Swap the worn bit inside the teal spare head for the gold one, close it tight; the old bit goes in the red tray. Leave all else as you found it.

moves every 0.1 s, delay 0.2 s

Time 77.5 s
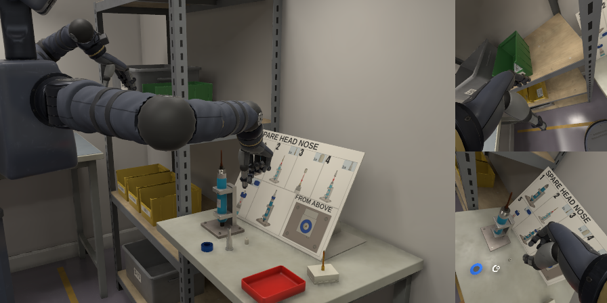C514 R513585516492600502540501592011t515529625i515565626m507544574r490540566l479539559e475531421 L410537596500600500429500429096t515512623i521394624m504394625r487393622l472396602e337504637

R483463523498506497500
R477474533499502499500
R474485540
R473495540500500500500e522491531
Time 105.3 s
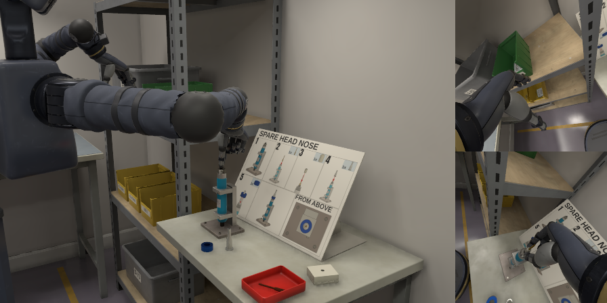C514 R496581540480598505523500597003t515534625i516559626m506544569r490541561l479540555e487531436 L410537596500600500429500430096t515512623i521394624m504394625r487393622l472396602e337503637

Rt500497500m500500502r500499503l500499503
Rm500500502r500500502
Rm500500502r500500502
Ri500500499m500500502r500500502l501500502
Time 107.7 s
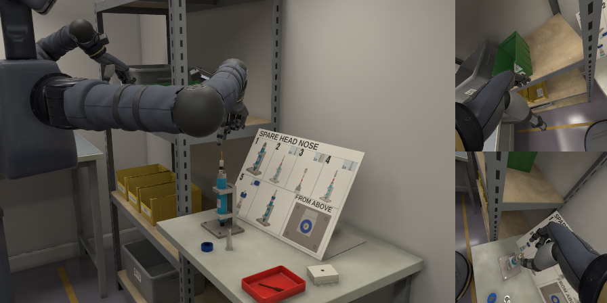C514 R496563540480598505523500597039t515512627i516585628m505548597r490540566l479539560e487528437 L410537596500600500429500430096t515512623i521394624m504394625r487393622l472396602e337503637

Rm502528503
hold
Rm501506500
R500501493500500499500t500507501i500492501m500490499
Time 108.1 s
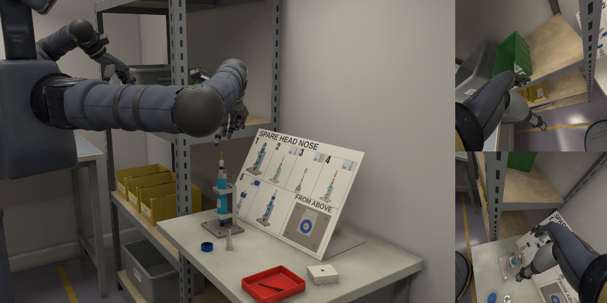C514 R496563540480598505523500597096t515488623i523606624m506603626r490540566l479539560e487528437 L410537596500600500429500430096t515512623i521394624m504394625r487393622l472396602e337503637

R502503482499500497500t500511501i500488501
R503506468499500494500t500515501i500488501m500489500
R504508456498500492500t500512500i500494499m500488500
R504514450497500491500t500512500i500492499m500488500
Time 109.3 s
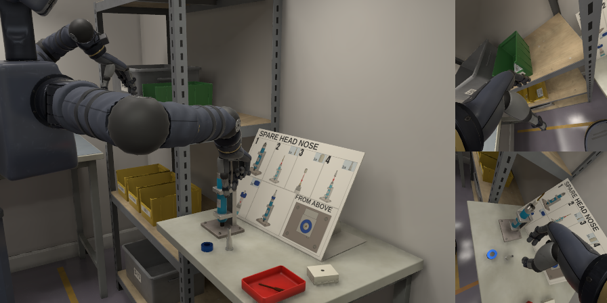C514 R501593508500600500523500597036t515521625i523573625m506572625r490540566l479539560e465530412 L410537596500600500429500429096t515512623i521394624m504394625r487393622l472396602e337504636

R500535500t500502500i500498500m500499500r501500500l500500499
R500521500i500499500m500501500r500500501l500500501
R500509500t499498501r500500501l500500501
R499502500500500500500t500499500
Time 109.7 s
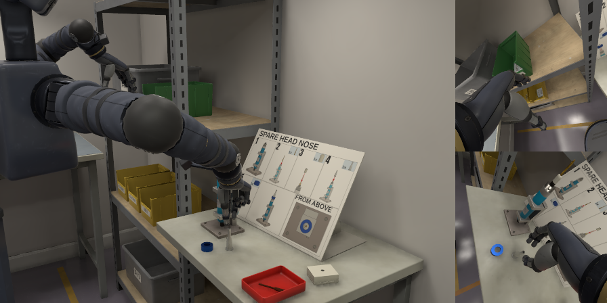C514 R500610508500600500523500597029t516526624i523570625m506568625r490540565l479539558e470531416 L410537596500600500429500430096t515512623i521394624m504394625r487393622l472396602e337504636

hold
R500499500
hold
R501503500
R501511500
R500516500
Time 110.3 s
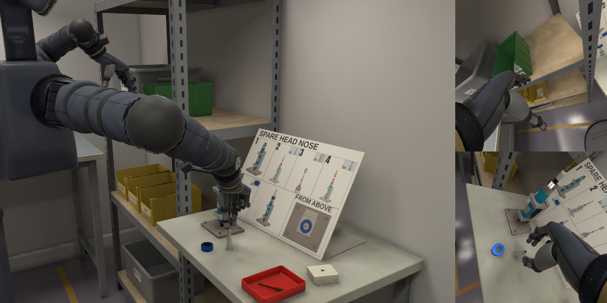C514 R500613508500600500523500597032t515524624i523570625m506571625r490540566l478539560e471531417 L410537596500600500429500430096t515512623i521394624m504394625r487393622l472396602e337504636

R500518500
R500518500
R500518500
R500517500
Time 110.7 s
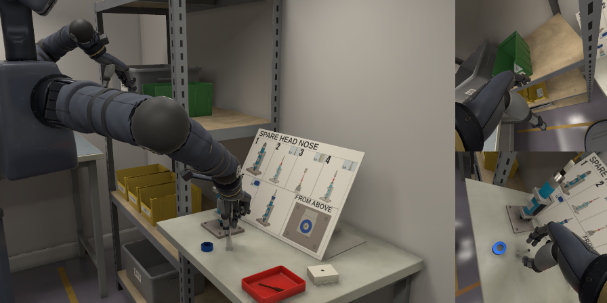C514 R500619508500600500523500597032t515524624i523570625m506571625r490540566l478539560e473532419 L410537596500600500429500430096t515512623i521394624m504394625r487393622l472396602e337504636

R500516499
R499512500
hold
hold
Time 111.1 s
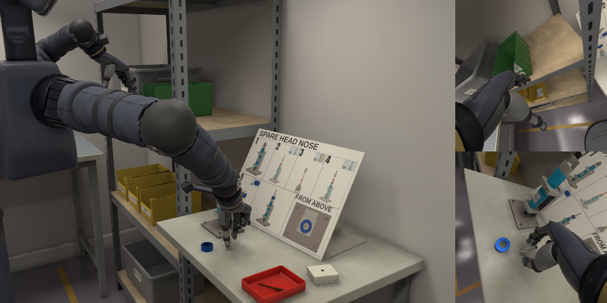C514 R501626508500600500523500597032t515524624i523570625m506571625r490540566l478539560e476533422 L410537596500600500429500430096t515512623i521394624m504394625r487393622l472396602e337504636

hold
hold
Rt500504500i500496500m500496500
Rt500505500
Ri500496500m500496500
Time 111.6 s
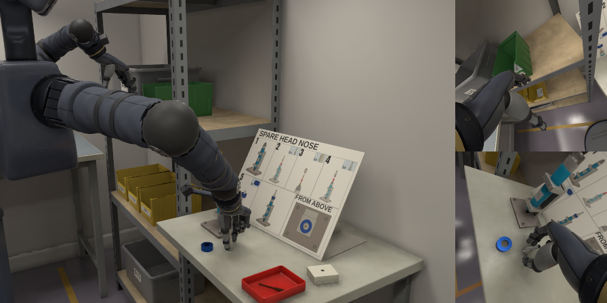C514 R500627508500600500523500597032t515524624i523570625m506571625r490540566l478539560e476534422 L410537596500600500429500430096t515512623i521394624m504394625r487393622l472396602e337504636

Rt500504500i500495500m500496500
Rt500504500m500496500
Ri500495500m500496500
Rt500503500i500495500m500495500
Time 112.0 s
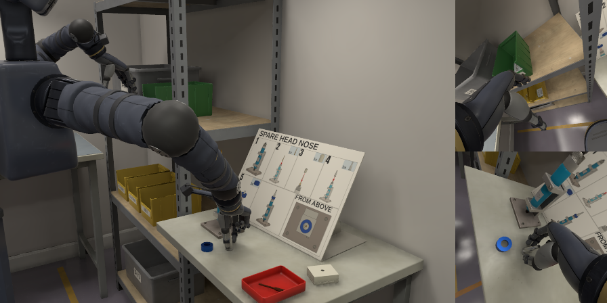C514 R500627508500600500523500597022t515529624i523565625m506566625r490540566l478539560e476534422 L410537596500600500429500430096t515512623i521394624m504394625r487393622l472396602e337504636

Rt500504500i500495500m500496500
Ri500495500m500495500
Rt500502500i500495500m500495500
Rt500499500i500500499m500495500
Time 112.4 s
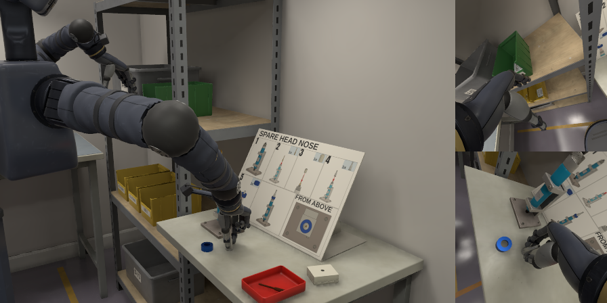C514 R500627508500600500523500597011t515533624i524559626m506560625r490540566l478539560e476534422 L410537596500600500429500430096t515512623i521394624m504394625r487393622l472396602e337504636

Rt500504499i500498499m500500499
Rt501510497i499497498m500499498r500500498l501500498
Rt501511497i499496499r500500497
R500499500t501507498r500500497l501500497
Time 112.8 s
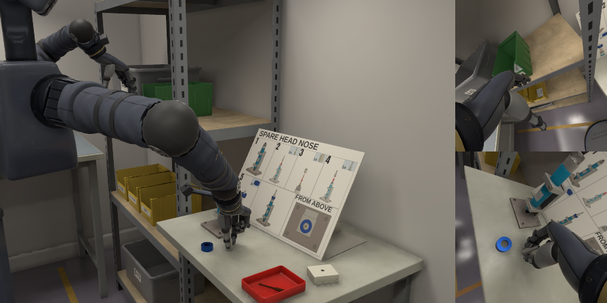C514 R500627508500600500523500597010t515533625i524557625m506557625r490540566l478539559e476534422 L410537596500600500429500430096t515512623i521394624m504394625r487393622l472396602e337504636

R500491500t501507498i499495499m500497499r500500497
R500481500r500500497l500500498
R500474500r500500497l500500498
R499469500t501508498r500500497l500501498
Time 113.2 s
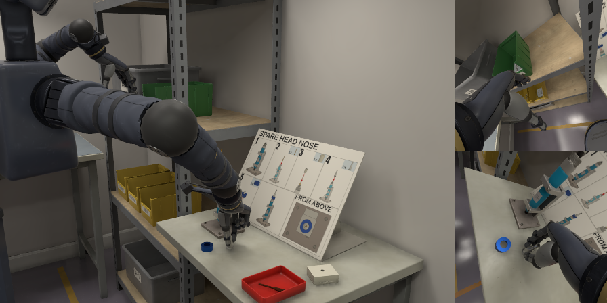C514 R501625508500600500523500597008t515534624i524557626m506558625r490540562l479539556e476533422 L410537596500600500429500430096t515512623i521394624m504394625r487393622l472396602e337504636

R500461500r500500497l501501498
R500454500i499494498m500496499l500501498e484497487 Le500500501
R500451500r500501498l500501498e485500488
R500450501t501510497m500496498
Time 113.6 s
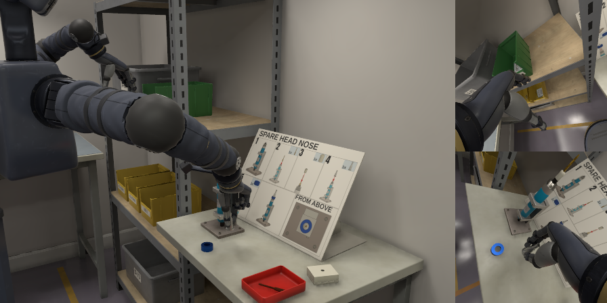C514 R501610508500600500523500597008t515535624i524557626m506558625r490540559l479540554e471530417 L410537596500600500429500430096t515512623i521394624m504394625r487393622l472396602e337504636

R499450500m500495498l500501498
R500449500t502511497r499501499
R500450503i499494498m500496498
R499451507
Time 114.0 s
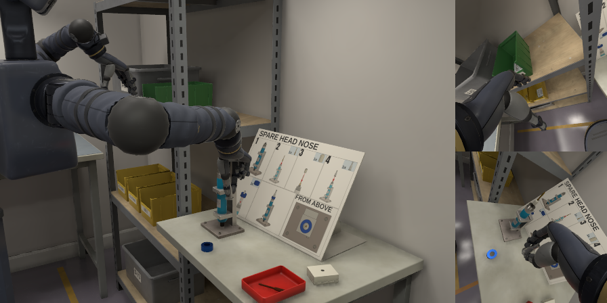C514 R500588508500600500523500597008t515534624i524557626m506558625r490541557l478541551e465530412 L410537596500600500429500429096t515512623i521394624m504394625r487393622l472396602e337504637

R497456517r500502499
R496463528
R495476540
R494487547
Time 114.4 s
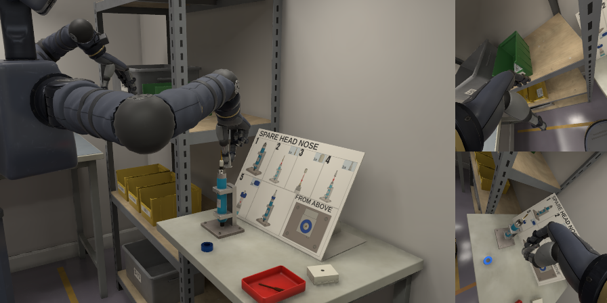C514 R499568513500600500523500597008t515535624i524557626m507558625r490542556l478542551e467530414 L410537596500600500429500429096t515512623i521394624m504394625r487393622l472396602e337504637

R493494548
R493497544e528494537
R494501533e519494529
R496504521
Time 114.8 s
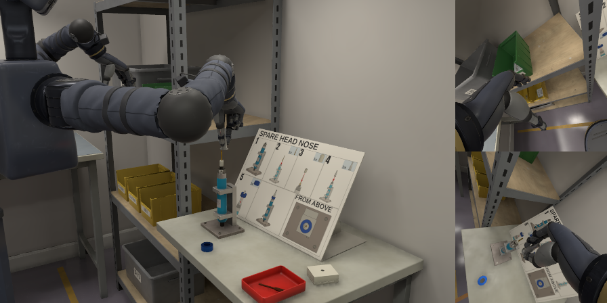C514 R497563532500600500523500597008t515535624i524557626m507558625r490543556l478542551e481529428 L410537596500600500429500429096t515512623i521394624m504394625r487393622l472396602e337504637

R498504510
Rt502510497i498493497
hold
hold
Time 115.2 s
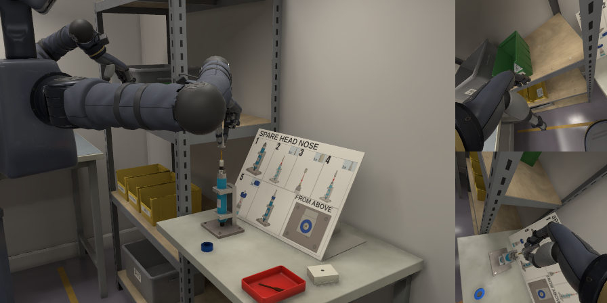C514 R495564540500600500523500597008t515535624i524557626m507558625r490543556l478542551e487527437 L410537596500600500429500430096t515512623i521394624m504394625r487393622l472396602e337503637

R500504499502500502500
R501508498504500503500
R501514498503500502500
R500517499
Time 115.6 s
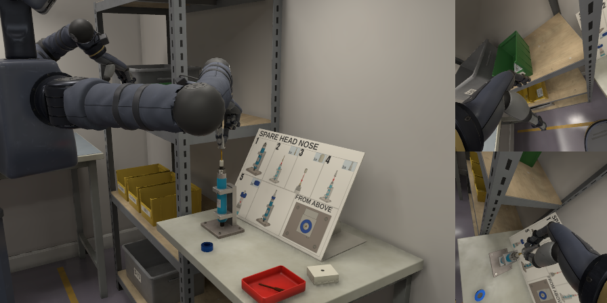C514 R495565540498600502523499597008t516535624i524556625m507558625r490543556l478542551e487528437 L410537596500600500429500430096t515512623i521394624m504394625r487393622l472396602e337503637

R499517500
R500515500
R500513500
R500511500
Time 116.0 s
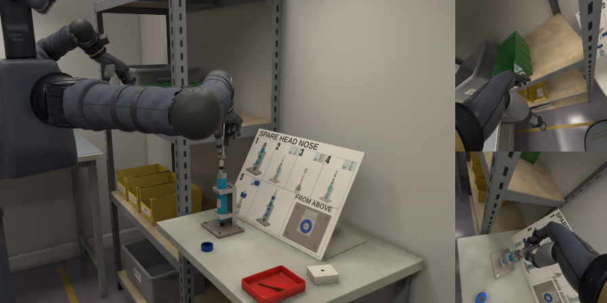C514 R495572540497600504523497597008t516535624i524556625m507558625r490543556l478542551e486529435 L410537596500600500429500429096t515512623i521394624m504394625r487393622l472396602e337503637

R500510500
R499510500
R499510500
R500510500
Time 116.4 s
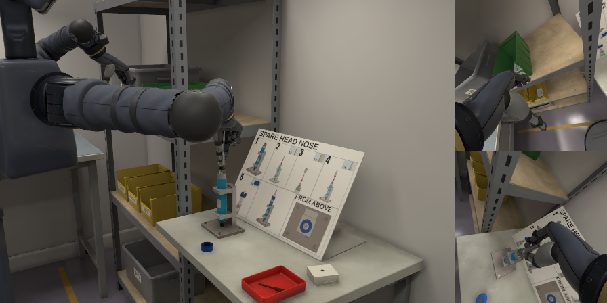C514 R495577540497600504523497597008t516535624i524556625m507558625r490543556l478542551e486530435 L410537596500600500429500429096t515512623i521394624m504394625r487393622l472396602e337503637

R500506500
R500502500
hold
hold
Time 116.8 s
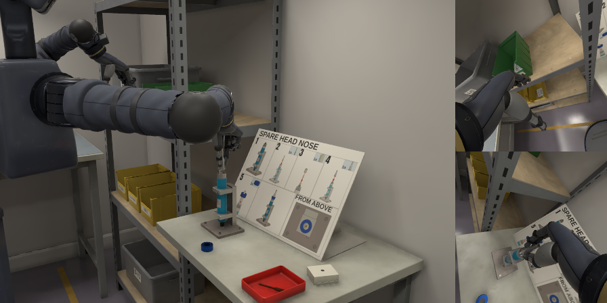C514 R495580540497600504523497597008t516535624i524556625m507558625r490543556l478542551e486531435 L410537596500600500429500430096t515512623i521394624m504394625r487393622l472396602e337503637

Rt501505498i499497499m500498499
Rt500501500i500500501m500499500
Rt500499500i500502500m500502500
Rt500497500i500503500m500503500
Rt500496500i500504499m500504500
Rt500492500i500509500m500508500r500499502l500499501
Rt500485500i500516500m500515500r500497503l501498505
Ri500515500m500514500r500499505l500499504
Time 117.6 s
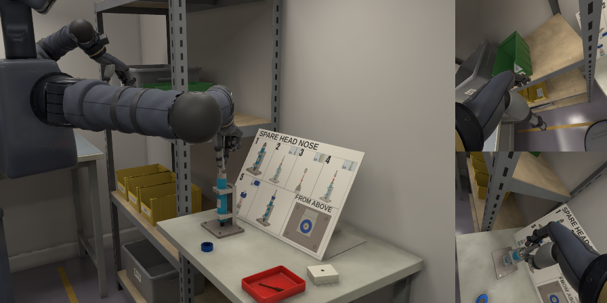C514 R495580540497600504523497597016t515530624i524561625m507561625r490543556l478542551e486531435 L410537596500600500429500430096t515512623i521394624m504394625r487393622l472396602e337503637

Rr500499503l501498504
Rm500504500r500500502l500499504
Rr500501504l501499504
Rr500500504l500501503
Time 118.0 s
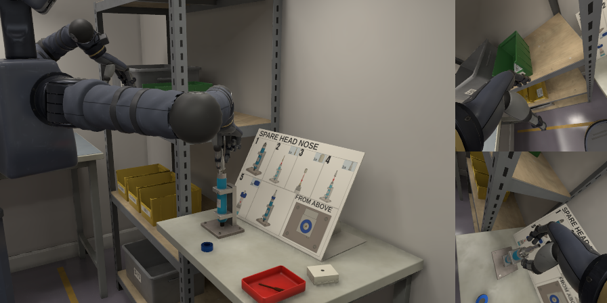C514 R495580540497600504523497597045t515517624i524577625m507576625r490541561l479539556e486531435 L410537596500600500429500430096t515512623i521394624m504394625r487393622l472396602e337503637

R500494500r500500502l500500502
R500483500r500500502l500500501
R500474500r500499501
R500469500
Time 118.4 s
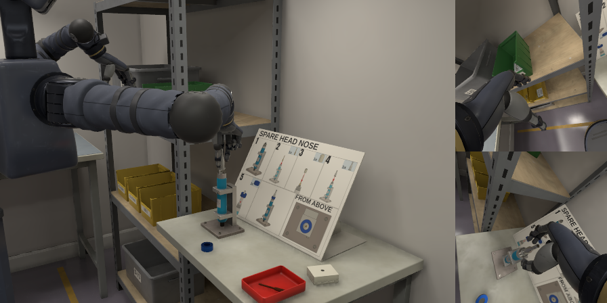C514 R495578540497600504523497597046t515516624i524577625m507577625r490541564l478539559e486531435 L410537596500600500429500430096t515512623i521394624m504394625r487393622l472396602e337503637

R498472496500497501500r500499501
R496480490500492500500
R495490483500488499500
R493499477499484499500
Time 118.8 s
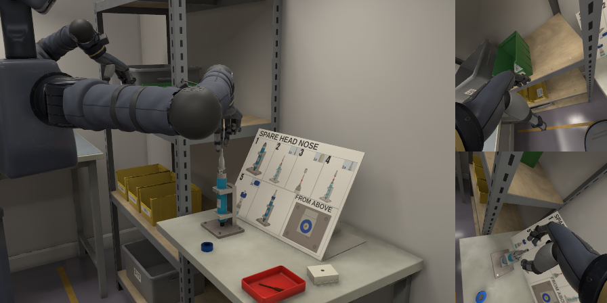C514 R495567539497600504520497598046t515516624i524577625m507577625r490540566l478539560e486529434 L410537596500600500429500429096t515512623i521394624m504394625r487393622l472396602e337503637

R492503474499482499500
R492504474499482500500
R492505475499482500500
R492505476500481499500
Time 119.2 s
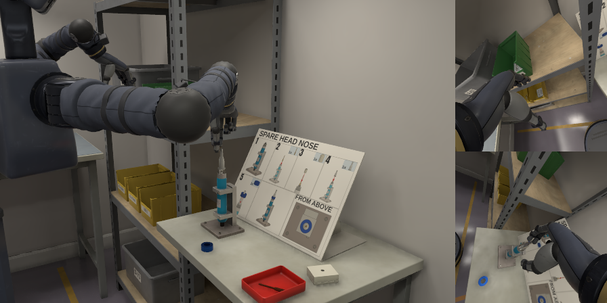C514 R492566529498600502496498600046t515516624i524577625m507577625r490540566l478539560e481529428 L410537596500600500429500430096t515512623i521394624m504394625r487393622l472396602e337503637

R492506476500481499500
R492509477499482499500
R493512479499482499500
R494515481499482499500e496503496
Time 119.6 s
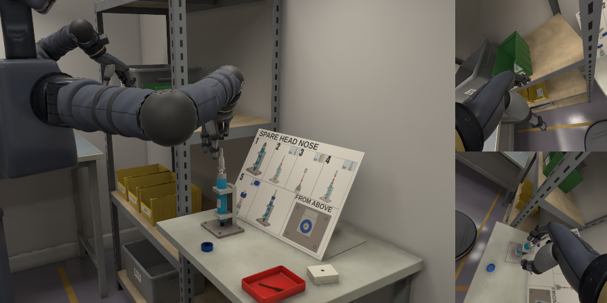C514 R489568518499600502469498595046t515516624i524577625m507577625r490540566l478539560e476529421 L410537596500600500429500430096t515512623i521394624m504394625r487393622l472396602e337503637

R495524483499485499500e496504496
R495537485499492500500e494502493
R496546489e495500494
R498551494e500501499
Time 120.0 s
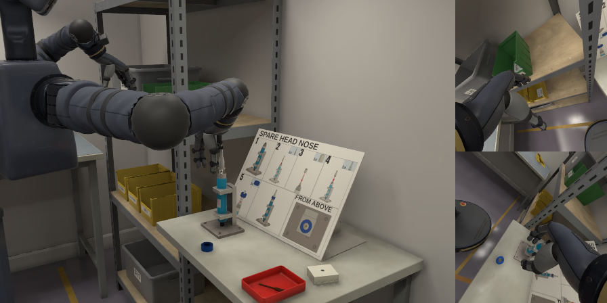C514 R486577510500600500448500585046t515516624i524577625m507577625r490540566l478539560e473530419 L410537596500600500429500430096t515512623i521394624m504394625r487393622l472396602e337504637

R500553498
R500553500
R500552501
R500550500
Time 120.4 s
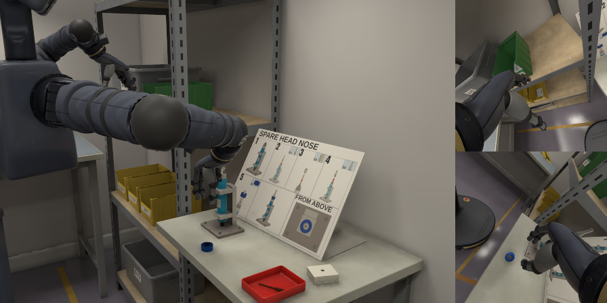C514 R486600508500600500447500585046t515516624i524577625m507577625r490540566l478539560e472530418 L410537596500600500429500430096t515512623i521394624m504394625r487393622l472396602e337504637

R500543499
R500532499
R500519500
R499508500
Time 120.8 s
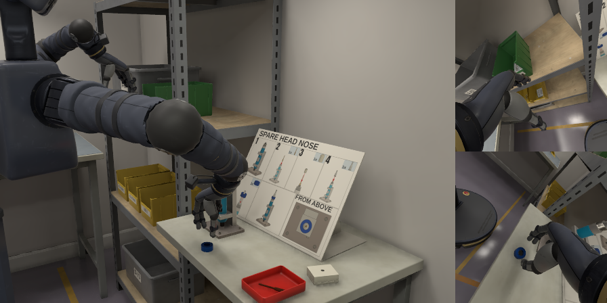C514 R486620508500600500447500585046t515516624i524577625m507577625r490540566l478539560e477533424 L410537596500600500429500430096t515512623i521394624m504394625r487393622l472396602e337504637

hold
hold
hold
hold
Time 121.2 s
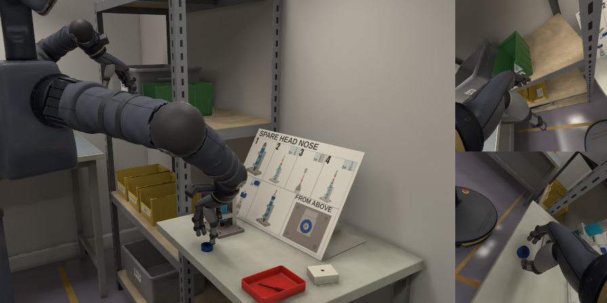C514 R485623508500600500448500585046t515516624i524577625m507577625r490540566l478539560e479535425 L410537596500600500429500430096t515512623i521394624m504394625r487393622l472396602e337504637

R501507501
R501514501
R500516500
R500514500
R499508500
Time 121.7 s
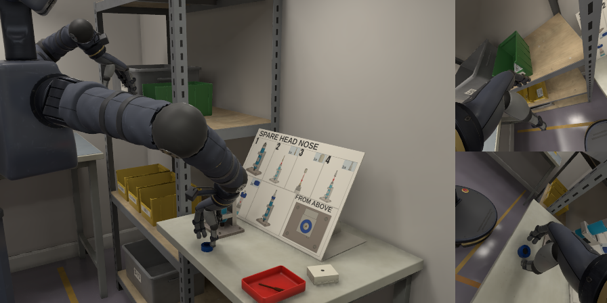C514 R486626508500600500448500585046t515516624i524577625m507577625r490540566l478539560e480536426 L410537596500600500429500430096t515512623i521394624m504394625r487393622l472396602e337504637

hold
hold
hold
hold
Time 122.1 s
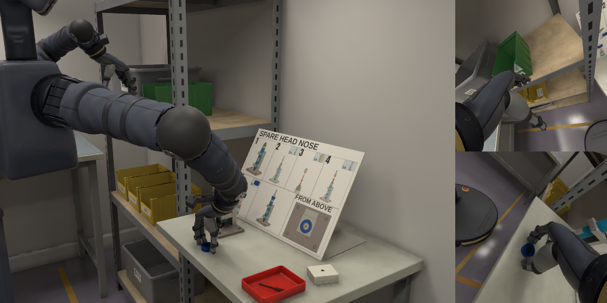C514 R486630508500600500448500585046t515516624i524577625m507577625r490540566l478539560e481537428 L410537596500600500429500430096t515512623i521394624m504394625r487393622l472396602e337504637

Rt500505500i500495500m500495500
hold
R500500500t500505500i500495500m500495500
Rt500504500i500495500m500495500
Rt500504500i500495500m500495500
Rt499504500i500495500m500495500
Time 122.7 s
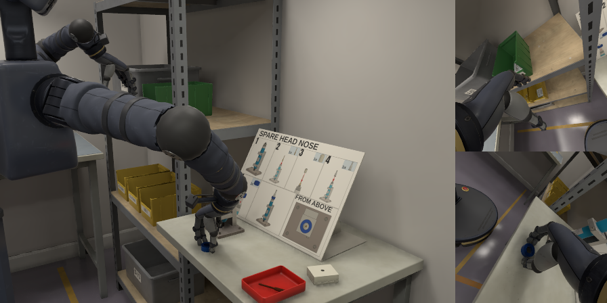C514 R486630508500600500448500585037t515521624i524572625m507573625r490540566l478539560e481537428 L410537596500600500429500430096t515512623i521394624m504394625r487393622l472396602e337504637

Rt499504500i500495500m500495500
Rt500499500i500498500m499500500
Rt501505499i499498499m500498499r500500499
Rt501512497i499497499m500496498r500500497l501500498
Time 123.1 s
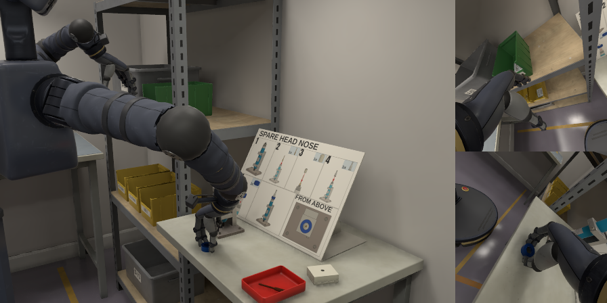C514 R486630508500600500448500585029t515524625i524567625m507567625r490540566l478539560e481537428 L410537596500600500429500430096t515512623i521394624m504394625r487393622l472396602e337504637

Rt501514497i499496499m500495498
Rt501510498m500496499r500500497l501501497
R500494500i499495499m499495499r500500497
R500484500r500500497l501500497
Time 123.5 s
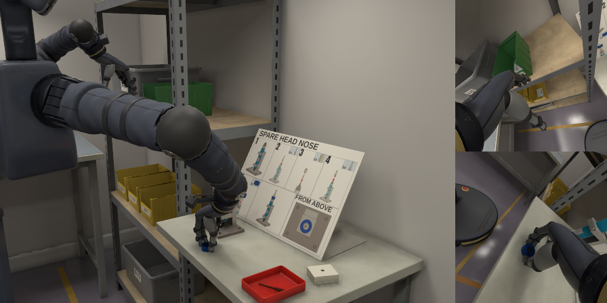C514 R486630508500600500448500585027t515526624i524567625m507567625r490540564l479539558e481537428 L410537596500600500429500430096t515512623i521394624m504394625r487393622l472396602e337504637

R500475500500498500500r500500497l500500498
R499471500500494500500
R500465500500490500500r500501497l500500498
R500457500500485500500
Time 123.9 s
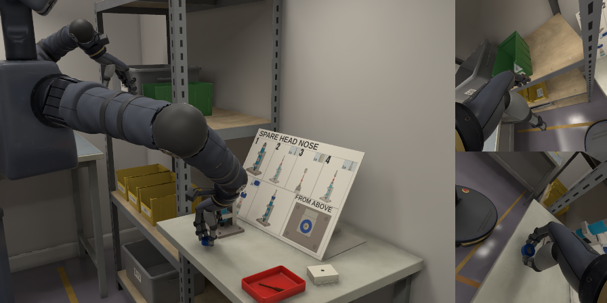C514 R486624508500600500447500585027t515526624i524567625m506567625r490540560l479539555e479535426 L410537596500600500429500430096t515512623i521394624m504394625r487393622l472396602e337504637

R500452500500482500500t500510498m500494498l500501498
R500451500500481500500t501511498i499494499r499501498l500501498
R500451500500480500500t501513497i499493498m500493497
R500451500499480501500r500501499l500501499
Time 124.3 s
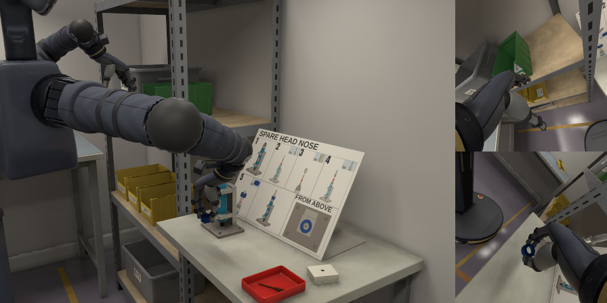C514 R486606508501600501431500572027t515525624i524567625m506567625r491541558l479540553e478532424 L410537596500600500429500430096t515512623i521394624m504394625r487393622l472396602e337504637

R500452501499481501500r500502499
R500454503499481500500t501514497
R501460506499481500500
R503467510500480501500e519497525
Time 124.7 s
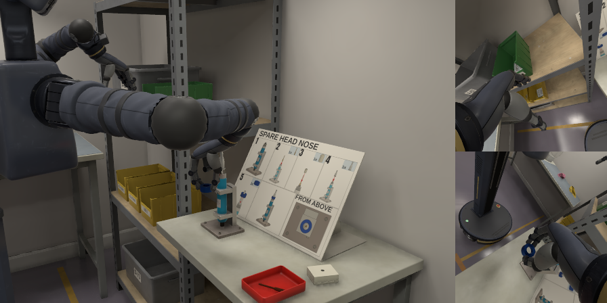C514 R486585508501600501413500549026t515525624i523566625m506566625r490542556l478541551e480532426 L410537596500600500429500429096t515512623i521394624m504394625r487393622l472396602e337504637

R505473516500480501500e521496531
R507479521499481500500e522495537 Le500499499
R508485526499481500500
R508489530500481500500t500510498i500496499m500496499
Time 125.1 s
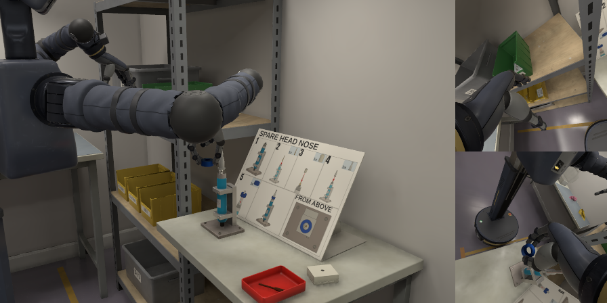C514 R487570512500600501402500522026t515525624i523566625m506566625r490543556l478541551e487531437 L410537596500600500429500429096t515512623i521394624m504394625r487393622l472396602e337503637

R509493532500481500500
R510496533500481499500
R510498533500481499500
R510499533500482500500t501512497i499495499m500494498e507490547 Le500501500
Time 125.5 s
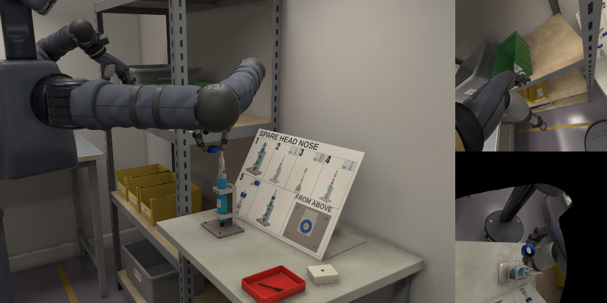C514 R490565524500600501400500493027t515525624i524566625m506567625r490543556l478541551e495530456 L410537596500600500429500429096t515512623i521394624m504394625r487393622l472396602e337503637

R508501528500485500500t501513497e503485537
R505503518500490499500e501490524
R503504509500494499500i499494499e500497512
Re500498505
